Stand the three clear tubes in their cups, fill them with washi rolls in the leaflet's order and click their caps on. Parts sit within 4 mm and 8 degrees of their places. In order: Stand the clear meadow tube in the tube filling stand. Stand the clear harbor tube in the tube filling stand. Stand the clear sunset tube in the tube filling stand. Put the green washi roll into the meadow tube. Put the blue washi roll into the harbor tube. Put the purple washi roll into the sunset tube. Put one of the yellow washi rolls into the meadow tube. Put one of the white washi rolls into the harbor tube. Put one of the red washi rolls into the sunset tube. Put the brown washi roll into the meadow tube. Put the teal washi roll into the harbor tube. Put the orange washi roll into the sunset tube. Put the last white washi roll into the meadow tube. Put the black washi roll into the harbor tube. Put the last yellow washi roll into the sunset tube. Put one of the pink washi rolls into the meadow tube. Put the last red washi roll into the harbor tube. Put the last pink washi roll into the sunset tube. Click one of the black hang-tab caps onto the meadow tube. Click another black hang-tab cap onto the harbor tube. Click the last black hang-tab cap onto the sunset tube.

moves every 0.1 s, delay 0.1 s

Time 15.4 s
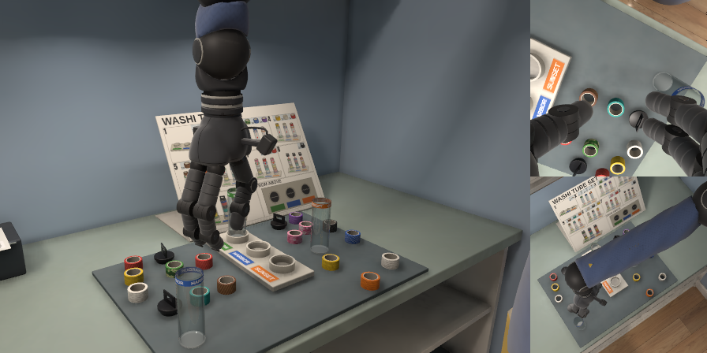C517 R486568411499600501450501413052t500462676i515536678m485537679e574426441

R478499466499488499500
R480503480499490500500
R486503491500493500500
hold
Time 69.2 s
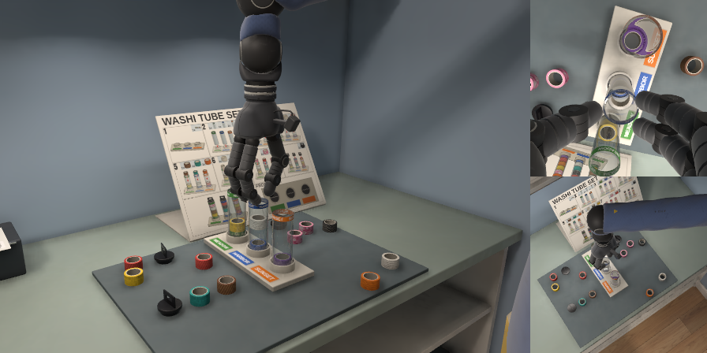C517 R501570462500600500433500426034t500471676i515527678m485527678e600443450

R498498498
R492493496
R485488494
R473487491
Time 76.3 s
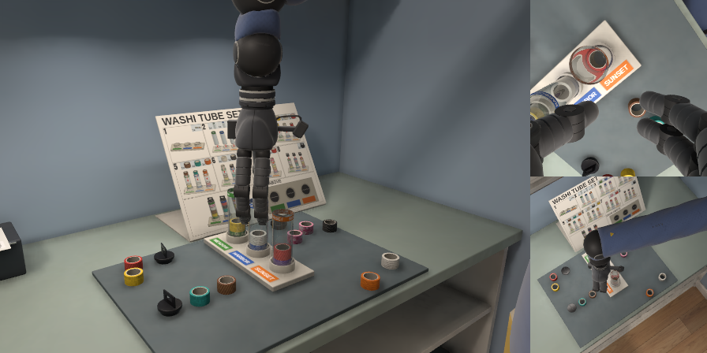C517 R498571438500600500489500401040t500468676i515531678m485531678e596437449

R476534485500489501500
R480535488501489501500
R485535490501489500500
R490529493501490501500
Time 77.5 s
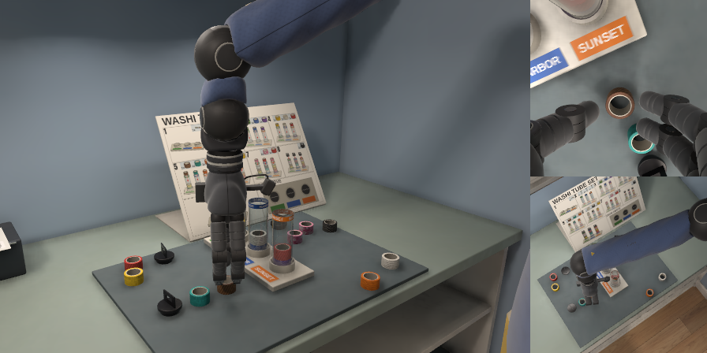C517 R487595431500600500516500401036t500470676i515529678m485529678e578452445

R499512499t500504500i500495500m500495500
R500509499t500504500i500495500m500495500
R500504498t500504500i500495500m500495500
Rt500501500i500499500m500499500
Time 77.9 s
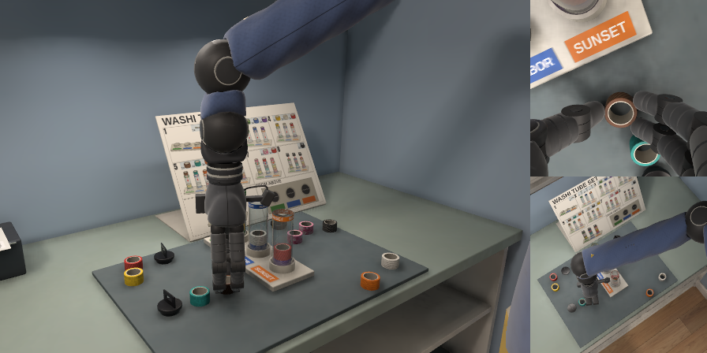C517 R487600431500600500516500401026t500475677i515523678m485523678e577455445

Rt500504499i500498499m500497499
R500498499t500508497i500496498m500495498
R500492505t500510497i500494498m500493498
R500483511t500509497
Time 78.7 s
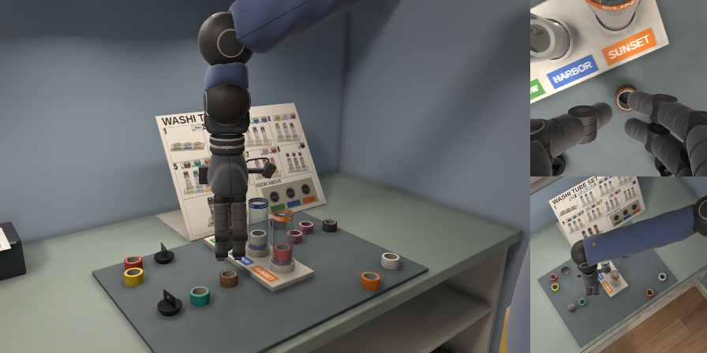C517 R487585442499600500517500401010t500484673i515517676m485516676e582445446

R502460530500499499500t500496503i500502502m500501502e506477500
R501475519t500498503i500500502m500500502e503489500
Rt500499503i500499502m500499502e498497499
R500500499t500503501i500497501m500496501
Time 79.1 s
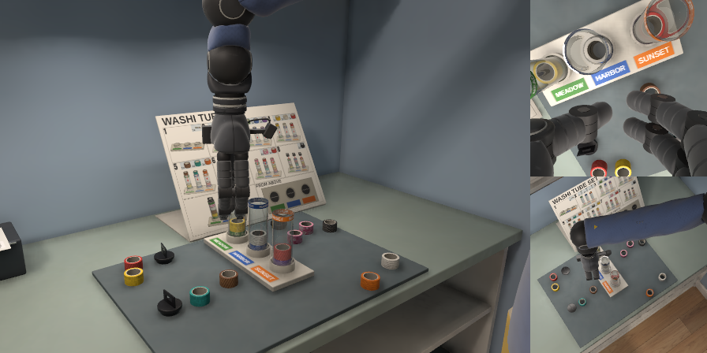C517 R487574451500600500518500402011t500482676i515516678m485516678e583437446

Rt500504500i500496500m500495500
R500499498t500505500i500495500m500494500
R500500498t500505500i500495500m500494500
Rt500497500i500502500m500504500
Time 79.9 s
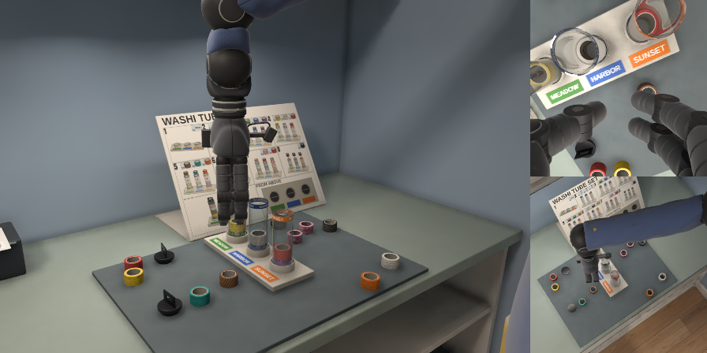C517 R487576448500600500514500401030t500473677i515525678m485525679e583438446

R498523480500512500500
R498524482501514500500
R498525483500514500500
R498524485500514500500
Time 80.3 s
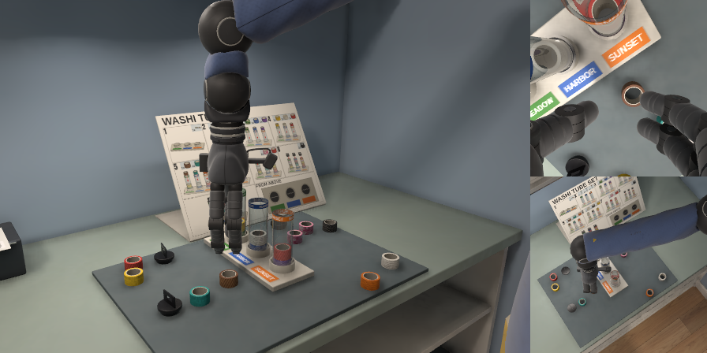C517 R487588440500600500492500400041t500468677i515531678m485531678e582450446

R499519488500513500500e495518499
R500513491501511500500
R499506494501506501500
R499502497500502501500
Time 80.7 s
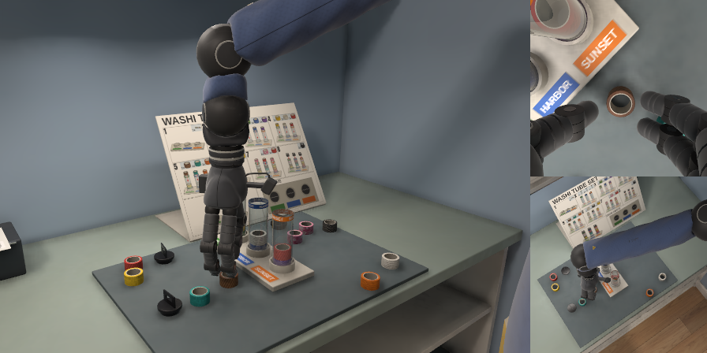C517 R487594436500600500477500403041t500468677i515531678m485531678e581455446

R500499499
hold
Rt500503500i500497500m500497500
R500504499t500505500i500495500m500494500
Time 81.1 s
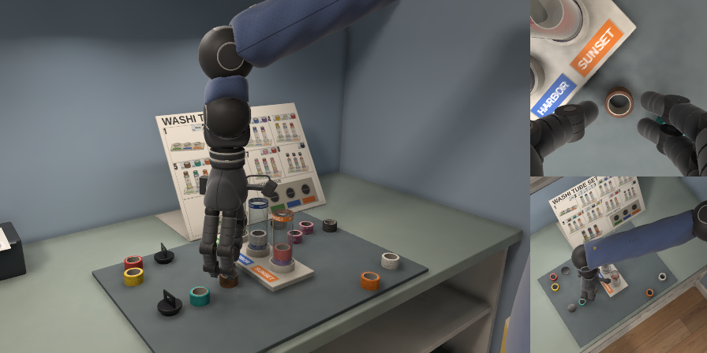C517 R487594436500600500476500403041t500468677i515531678m485531678e581455446

R501511500t500505500i500495500
R501513499t500505500i500495500m500494500
R501510499t500505500i500495500m500494500
R500505499t500505500i500495500m500494500
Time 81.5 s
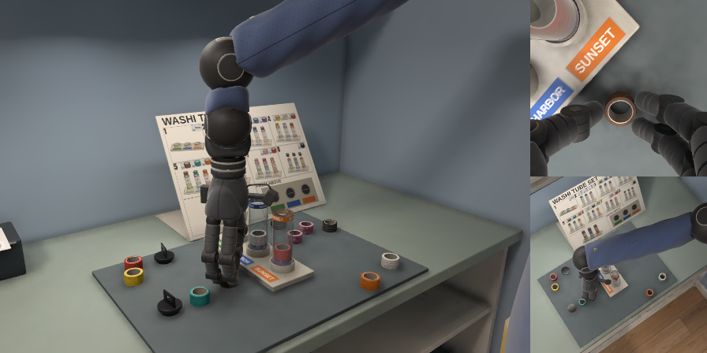C517 R487599436500600500476500403028t500474677i515525678m485524678e581458446

Rt500499500i500499500m500499500
Rt500503499i500497499m500496499
Rt500508497i500495498m500494497
R499492500t500511496i500493498m500492497
R500482501500499499500
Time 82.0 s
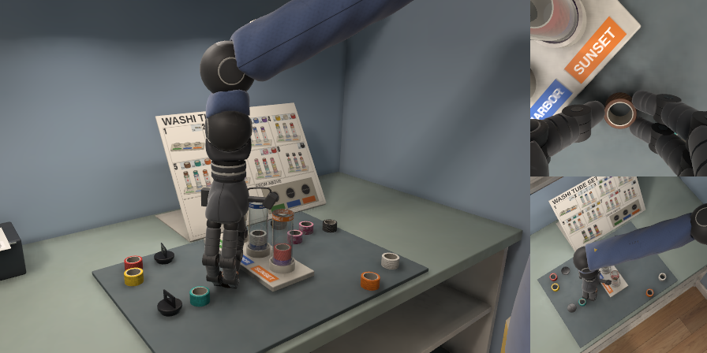C517 R488600436500600500477500403025t500475677i515523678m485522678e581459446

R500469507500497499500t500510497i500493498m500492498
R501460513500495500500
R501457520500495500500e507470502
R502458525500494500500t500506498i500495498m500494498e504470500
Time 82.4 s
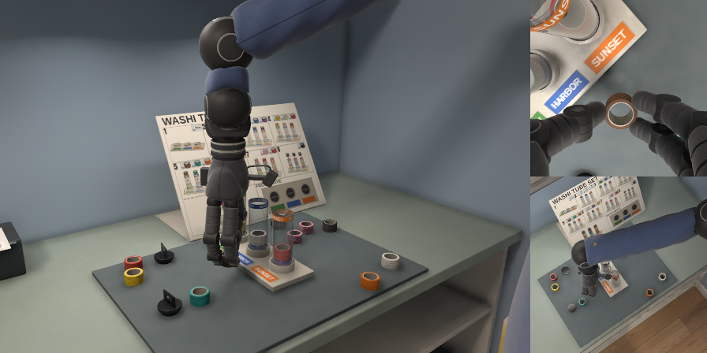C517 R488589440500600500481500402024t500476676i515522678m485522678e583452447

R501460529500494499500
R502464532500494499500t500507498
R501468536500494500500t500507498
R502474540500494500500i500495499
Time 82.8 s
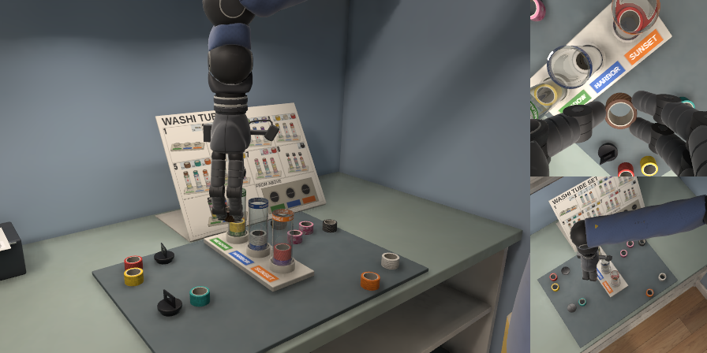C517 R488570454500600500490500400024t500476676i515522678m485522678e586437447

R503484542501495500500t500508498m500493498
R503494542501495500500t500507498m500494498e492499498
R502502534501495500500t500508498m500493498e490503498
R501505523501495500500t500509497i500494498e489506498
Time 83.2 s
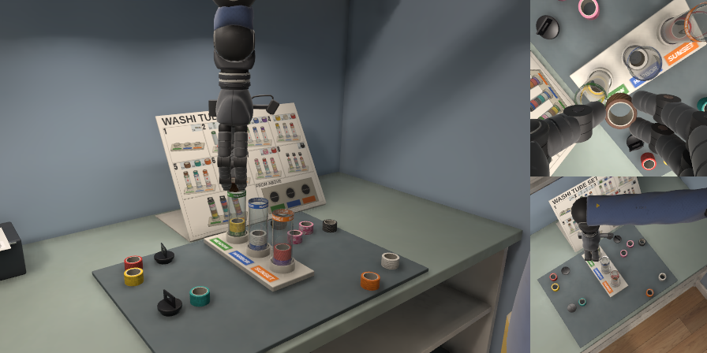C517 R489566473500600499499499400024t500476676i515523678m485522678e585435446

R501504511t500510497i500493498m500492497
R500501503501499500500
hold
hold
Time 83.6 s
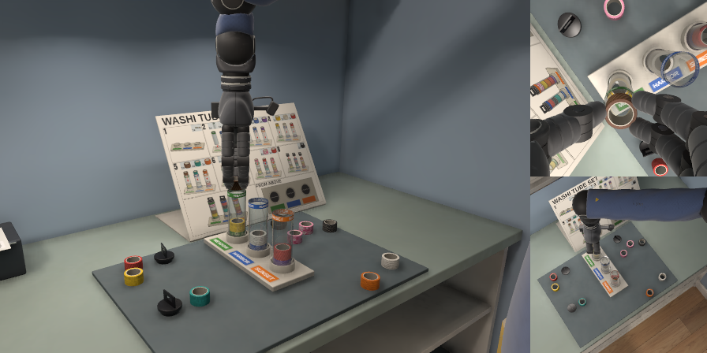C517 R489567478500600500502500400024t500476676i515522678m485522678e584436446

hold
R499500498
R499502498
R499503498
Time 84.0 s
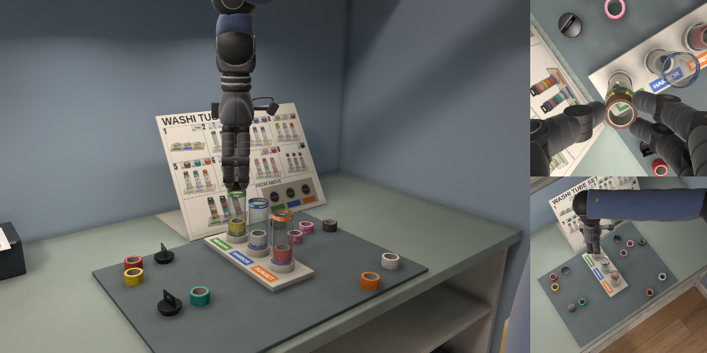C517 R489567478500600500502500400023t500476676i515522678m485522678e583436446

R500502498
R500501498
R500501499
R500501499
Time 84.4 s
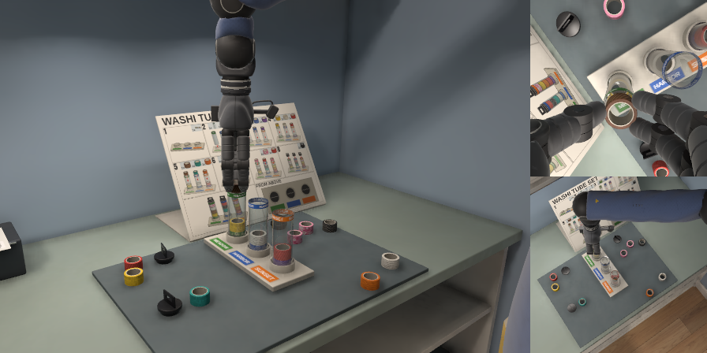C517 R489569477500600500502500400023t500476676i515522678m485522678e583437446

hold
hold
hold
Rt500506498i500496499m500495499
R500499498t500501500i500499500m500499500
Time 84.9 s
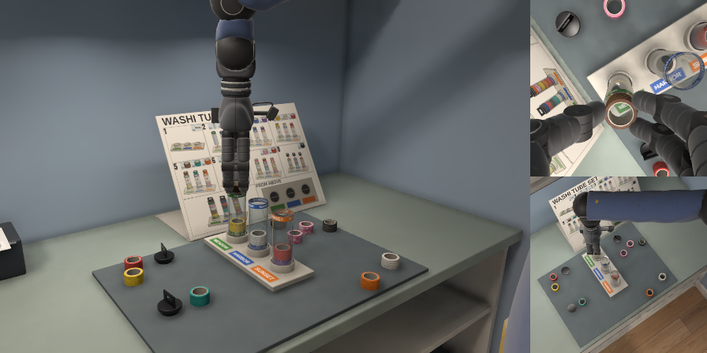C517 R489570478500600500502500400024t500476676i515523678m485522678e583438446

Rt500499500i500501500m500501500
Rt500497500i500503500m500502500
R499499499t500497500i500504500m500504500
Rt500494500i500506500m500507500
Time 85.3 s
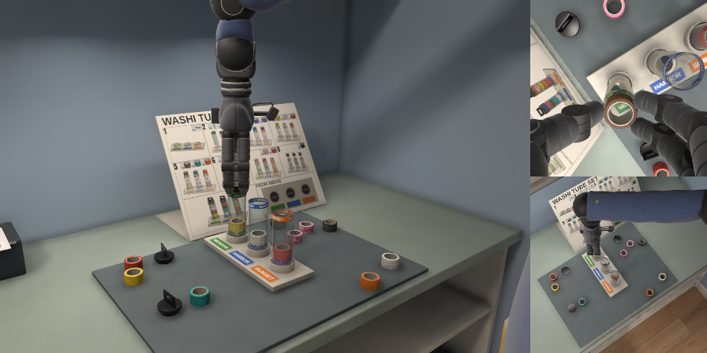C517 R489570478500600500502500400030t500473677i515525678m485525679e583438446

Ri500506500
Rt500496500i500504500
R499497496
R497491488500499500500
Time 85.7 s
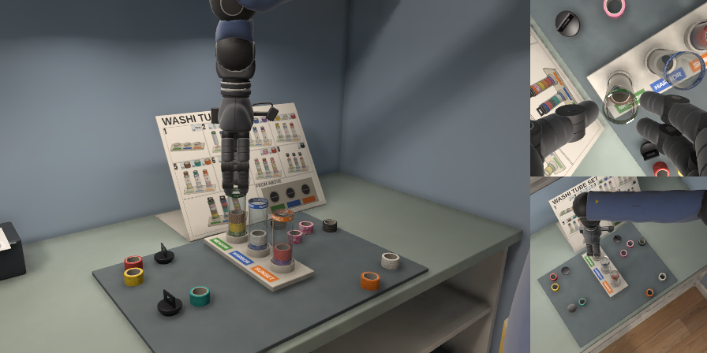C517 R488570477500600500502500400040t500468677i515531678m485531679e583438446

R494487478500498500500
R491489464500497500500
R487497453500497500500
R486508450500496500500e489505498
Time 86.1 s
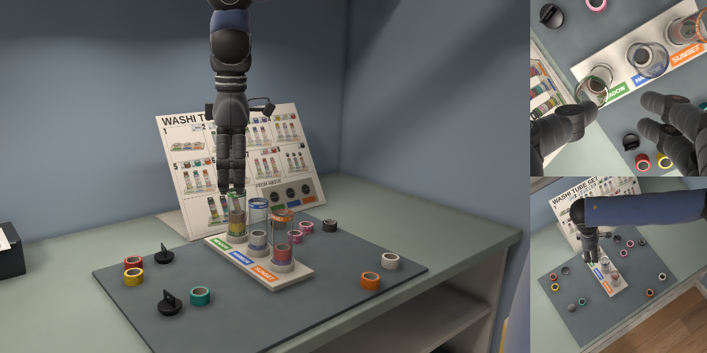C517 R486566466500600500506500400041t500468677i515531678m485531679e584435446

R486517450500495500500e483511497
R487522452499495500500e483515497
R488526454499495500500
R488529455500496500500
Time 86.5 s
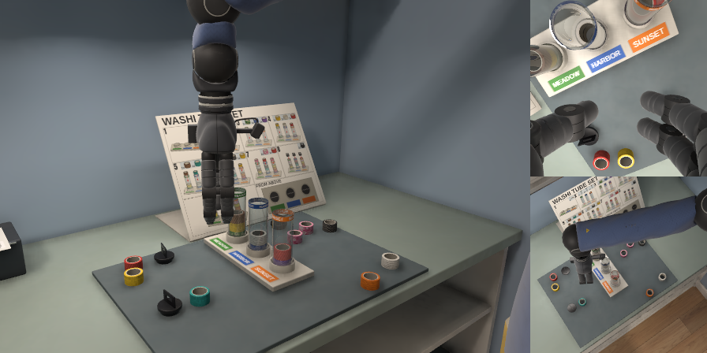C517 R481576443500600500513500401041t500468677i515531678m485531679e577440444

R488531456500496500500
R489531460500495500500
R491530465500495500500
R493523473500496500500
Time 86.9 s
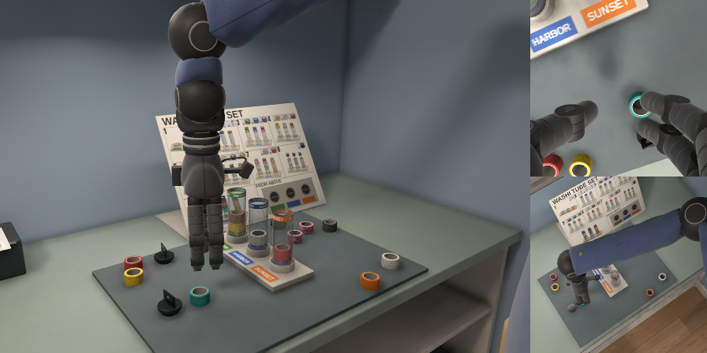C517 R477588428500600500519500402041t500468677i515531678m485531679e571447442

R496515483500497500500
R498507491
hold
hold
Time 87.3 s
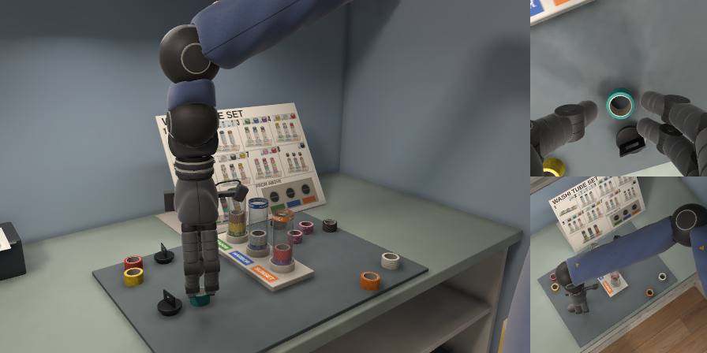C517 R476594422500600500523500403041t500468677i515531678m485531679e566453441

R500505499t500502500i500498500m500497500e498505499
R499512499t500506500i500494500m500494500e496508500
R499513499
R499509499t500506500i500494500m500494500
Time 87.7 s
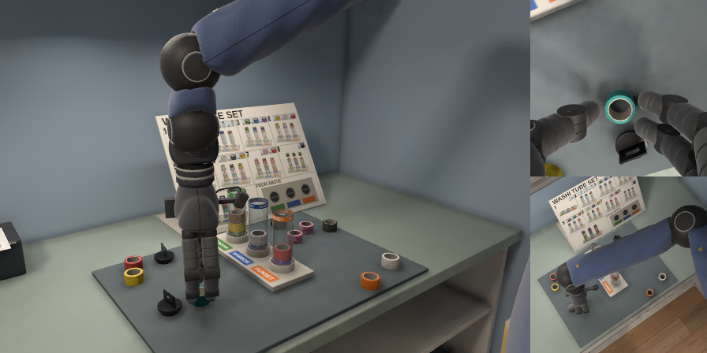C517 R476599421501600500523500403032t500472677i515527678m485526679e565455440

R499502500500500501500t500506500i500494500m500494500
Rt500506500i500494500m500494500
Rt500502499i500498499m500498499
R500498499t500506498i500496498m500496498
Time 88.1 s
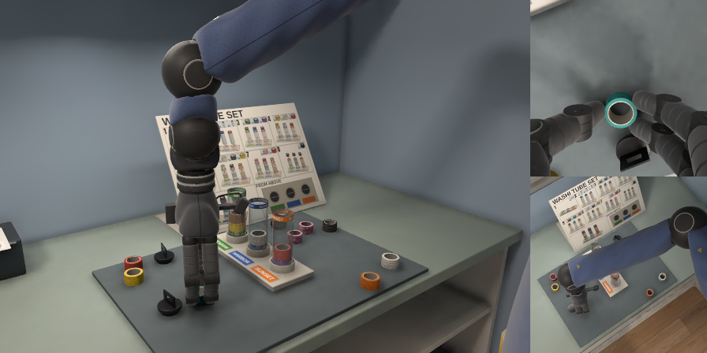C517 R476600422500600500523500403025t500475678i515523679m485523679e566456440

R503492504500501500500t500509496i500493497m500493497
R506483509500502500500t500511496m500492497
R511471516500505500500i500492497
R514463520500507500500i500492498m500492498
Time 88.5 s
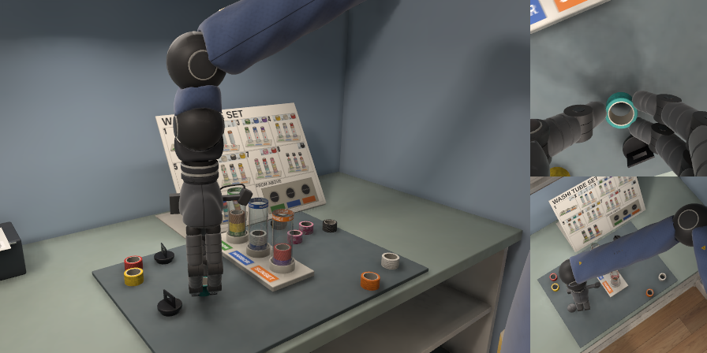C517 R478595425500600500520500402023t500477676i515523678m485522678e568454441

R517459522500507499500e523474507
R516458524500508499500m500493498e523473506
R517459525500508499500e523476505
R518463527500508499500e526480505
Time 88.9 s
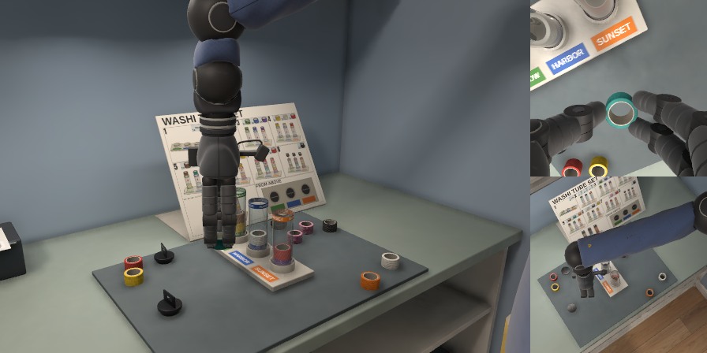C517 R484578436499600500509500400023t500477676i515523678m485521678e579443445

R521467531500508500500e526481504
R523473535500508500500
R524484536500508499500
R524496535500508499500
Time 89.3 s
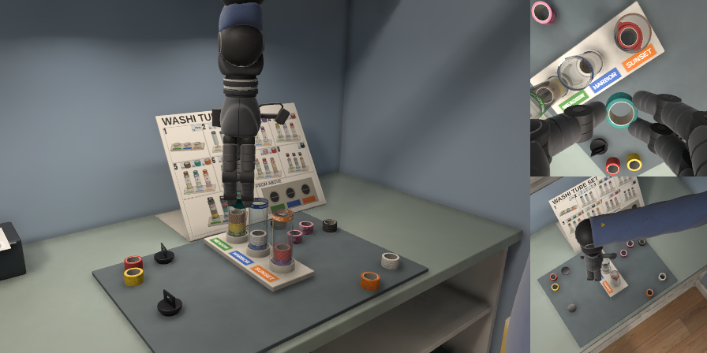C517 R495565452499600500495500400023t500477676i515523678m485521678e593433448

R519504528500508499500
R512506518500506500500
R506504507500503500500
R502500501
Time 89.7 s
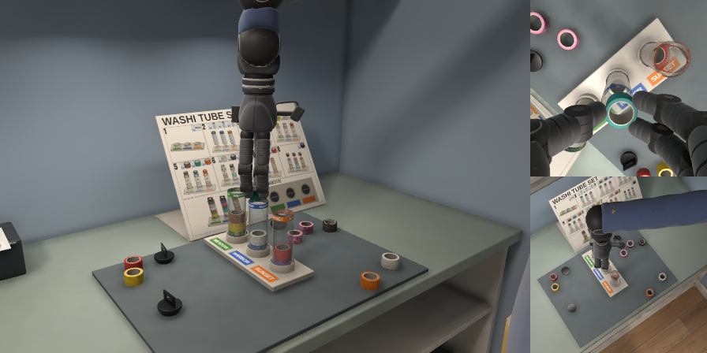C517 R500567462500600499487499401023t500477676i515523678m485521678e598435449

hold
hold
R499499498501500500500
R499500499
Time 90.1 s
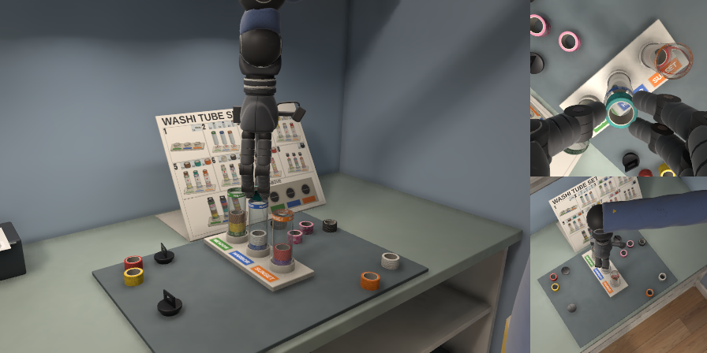C517 R500567462500600500487500401023t500477676i515523678m485521678e599436449

R499501499
R499502499
R499502498
R500502498
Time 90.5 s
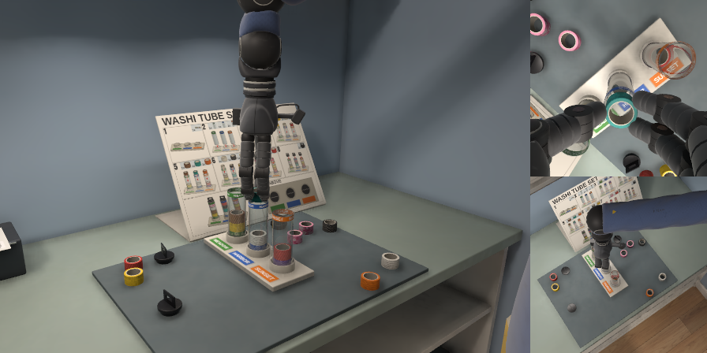C517 R500569462500600500487500401023t500477676i515523678m485521678e598437449

R500501498
R500500499
R499499499
hold
hold
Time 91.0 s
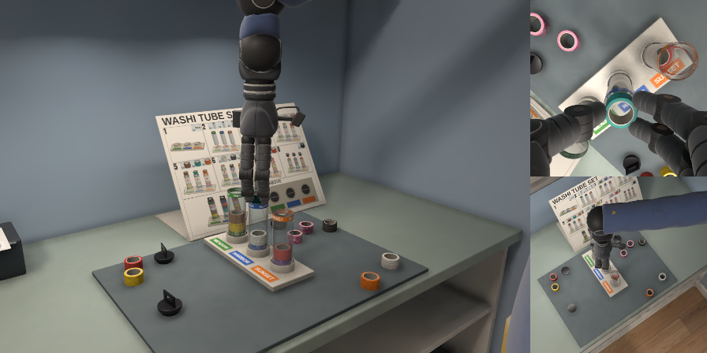C517 R500569462500600500487500401023t500477676i515523678m485521678e598437449

R500499498t500507498i500493498m500495499
Rt500502499i500498499m500498499
R500499499t500499500i500501500m500501500
R499499499t500498500i500502500m500502500
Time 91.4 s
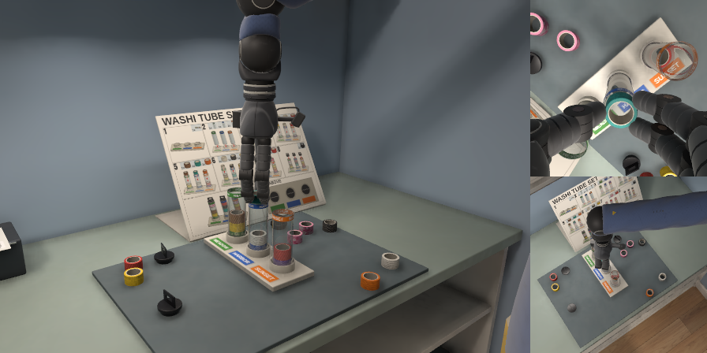C517 R500569462500600500487500401024t500476676i515523678m485522678e598437449

Rt500497500i500503500m500503500
Rt500496500i500504500m500504500
Rt500493500i500506500m500507500
Rt500495500
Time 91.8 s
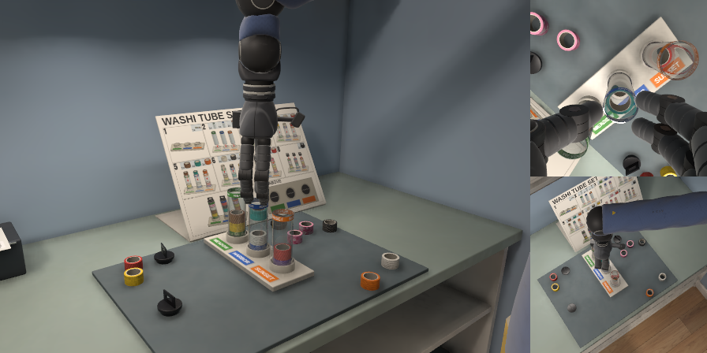C517 R500570462500600500487500401035t500470677i515528678m485527678e598437449

hold
R503497497500501500500
R510493493500502500500
R520489488500503500500e517492501
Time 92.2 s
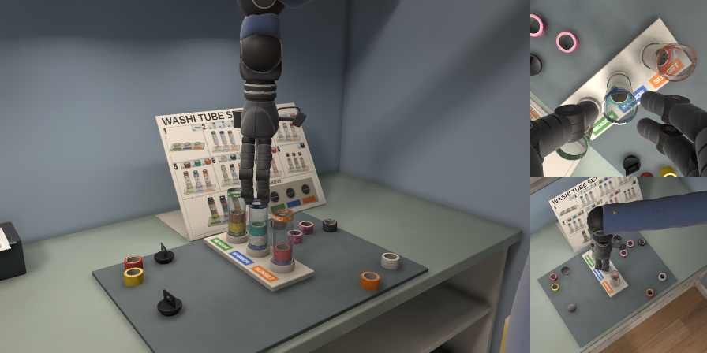C517 R501569461500600500486500401041t500468677i515531678m485531678e599437449

R530487482500505500500
R537489477500507500500
R541495476500508499500
R541503476499508499500
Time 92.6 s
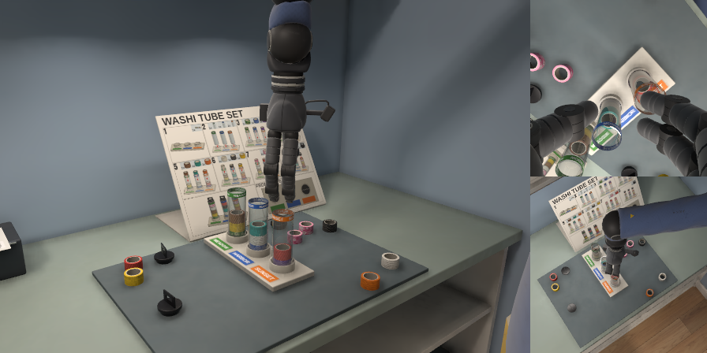C517 R515565454499600501477501403041t500468677i515531678m485531678e612433450

R538511477499508500500
R536518477499508500500e533513500
R535524478499508499500e526513499
R533528480500508499500e525519499
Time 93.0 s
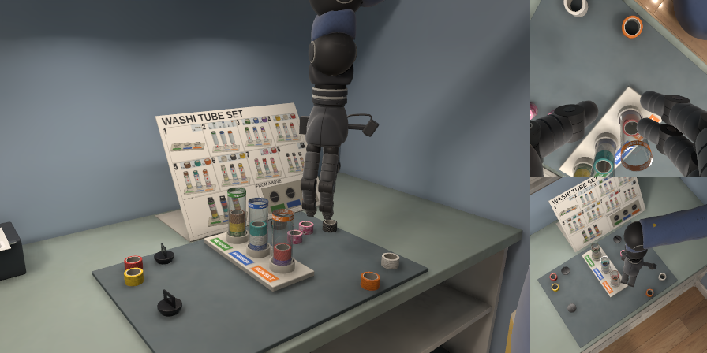C517 R534573444500600500464500407041t500468677i515531678m485531678e630438451

R530531481500508500500e525523499
R528532483500508500500
R527535483499508500500
R522530486500507500500
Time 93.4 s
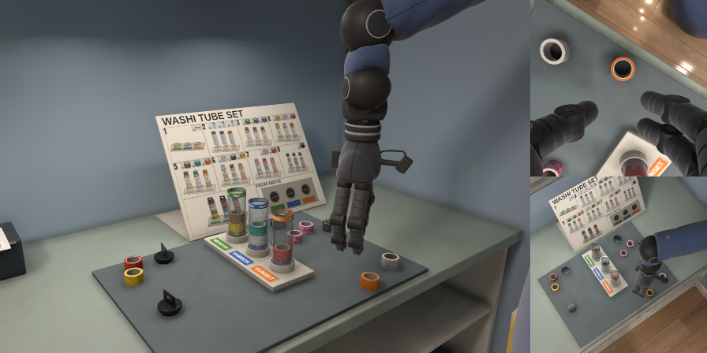C517 R547587438500600500453500412041t500468677i515531678m485531678e639448451

R515522490500506500500
R509514493500505500500
hold
hold
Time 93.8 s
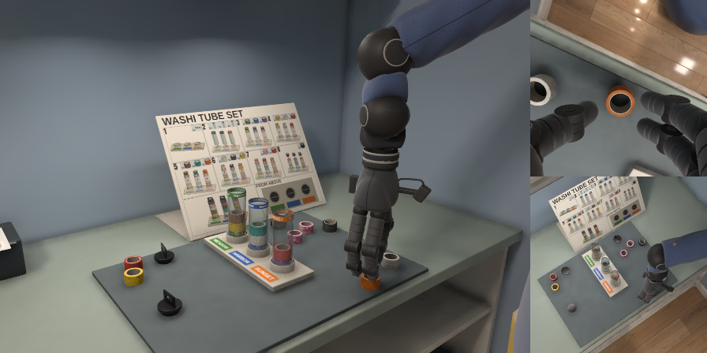C517 R552594435500600500447500415041t500468677i515531678m485531678e643453451

hold
hold
R501506499t500505500i500494500m500495500
R501512498
R500512498t500505500i500494500m500495500
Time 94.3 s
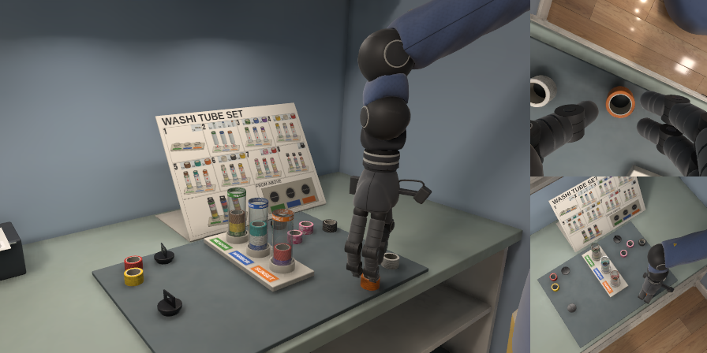C517 R552595435500600500447500415039t500469677i515530678m485530678e643454450

R499509499t500505500i500494500m500495500e496506500
Rt500505500i500494500m500495500
R500500498t500505500i500494500m500495500
Rt500502499i500498499m500498499
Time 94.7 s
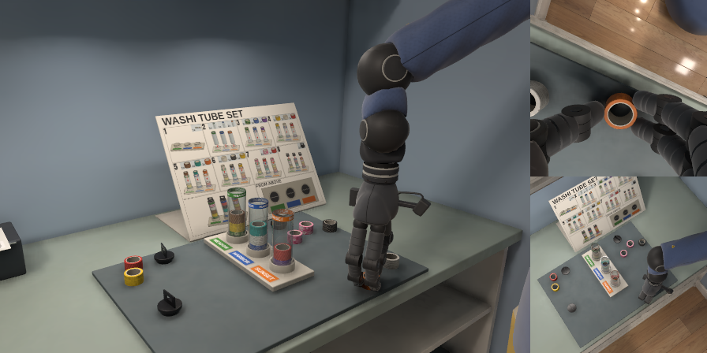C517 R552600435500600500447500415027t500474677i515523679m485524678e642456451

R499498499t500506498i500496498m500496498
R495492500t500510496i500493497m500494497
R489483502m500493498
R483472504500501499500t500510497i500492498m500493498
